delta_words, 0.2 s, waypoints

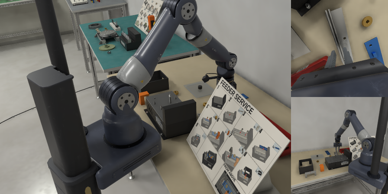R 288 725 1179, 0 100 0, -8 0 100, 25. Base. Camera 1629, -5 48 88, 100 10 0

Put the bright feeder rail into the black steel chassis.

R left 2 down 28 away 2 tipaway 0 B500499500
